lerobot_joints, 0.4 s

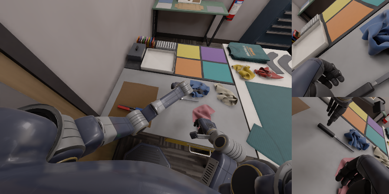R joints 23 -30 0 134 14 -70 -23, 306 -243 870, 0 0 -100, 100 -1 0, 29, tips 15 25 124, 21 69 126, 4 69 125, -12 70 122, -27 71 109. L joints -39 44 -5 49 -24 -67 50, 565 -128 833, 0 0 -100, -100 -3 0, 42, tips 15 -18 125, 21 -75 125, 4 -75 126, -13 -76 122, -27 -78 109. Torso joints 615. Base. Head 12 58. Camera 100 13 1462, 52 11 -85, 21 -98 0
{"right_j1.pos": 22.7, "right_j2.pos": -29.7, "right_j3.pos": 0.2, "right_j4.pos": 133.7, "right_j5.pos": 14.5, "right_j6.pos": -69.7, "right_j7.pos": -23.3, "right_grip.pos": 30, "right_thumb_x.pos": 15.3, "right_thumb_y.pos": 24.8, "right_thumb_z.pos": 124.4, "right_index_x.pos": 21.1, "right_index_y.pos": 69.4, "right_index_z.pos": 125.9, "right_middle_x.pos": 3.9, "right_middle_y.pos": 68.6, "right_middle_z.pos": 125.4, "right_ring_x.pos": -12.2, "right_ring_y.pos": 69.6, "right_ring_z.pos": 121.8, "right_little_x.pos": -27.4, "right_little_y.pos": 71.2, "right_little_z.pos": 109.3, "left_j1.pos": -39.3, "left_j2.pos": 44.0, "left_j3.pos": -5.0, "left_j4.pos": 48.9, "left_j5.pos": -24.2, "left_j6.pos": -67.1, "left_j7.pos": 49.7, "left_grip.pos": 44, "left_thumb_x.pos": 14.8, "left_thumb_y.pos": -18.4, "left_thumb_z.pos": 124.7, "left_index_x.pos": 21.0, "left_index_y.pos": -75.2, "left_index_z.pos": 125.5, "left_middle_x.pos": 3.8, "left_middle_y.pos": -75.4, "left_middle_z.pos": 125.6, "left_ring_x.pos": -12.9, "left_ring_y.pos": -76.2, "left_ring_z.pos": 122.0, "left_little_x.pos": -27.4, "left_little_y.pos": -77.6, "left_little_z.pos": 109.3, "t1.pos": 615.4, "forward.pos": 0.0, "left.pos": 0.0, "turn_left.pos": 0.0, "pan.pos": 12.0, "tilt.pos": 58.0}

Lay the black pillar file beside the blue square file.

{"right_j1.pos": 21.7, "right_j2.pos": -28.6, "right_j3.pos": 6.5, "right_j4.pos": 133.9, "right_j5.pos": 19.5, "right_j6.pos": -72.1, "right_j7.pos": -26.6, "right_grip.pos": 30, "right_thumb_x.pos": 15.2, "right_thumb_y.pos": 24.9, "right_thumb_z.pos": 124.4, "right_index_x.pos": 21.1, "right_index_y.pos": 69.9, "right_index_z.pos": 125.9, "right_middle_x.pos": 3.9, "right_middle_y.pos": 68.4, "right_middle_z.pos": 125.3, "right_ring_x.pos": -12.2, "right_ring_y.pos": 69.9, "right_ring_z.pos": 121.8, "right_little_x.pos": -28.2, "right_little_y.pos": 71.2, "right_little_z.pos": 109.3, "left_j1.pos": -41.7, "left_j2.pos": 48.9, "left_j3.pos": -5.9, "left_j4.pos": 36.0, "left_j5.pos": -26.0, "left_j6.pos": -60.9, "left_j7.pos": 56.1, "left_grip.pos": 43, "left_thumb_x.pos": 14.8, "left_thumb_y.pos": -18.5, "left_thumb_z.pos": 124.7, "left_index_x.pos": 21.0, "left_index_y.pos": -75.0, "left_index_z.pos": 125.5, "left_middle_x.pos": 3.8, "left_middle_y.pos": -75.3, "left_middle_z.pos": 125.7, "left_ring_x.pos": -12.9, "left_ring_y.pos": -76.2, "left_ring_z.pos": 122.0, "left_little_x.pos": -27.4, "left_little_y.pos": -77.5, "left_little_z.pos": 109.3, "t1.pos": 615.3, "forward.pos": 0.0, "left.pos": 0.2, "turn_left.pos": 0.0, "pan.pos": 11.9, "tilt.pos": 57.9}
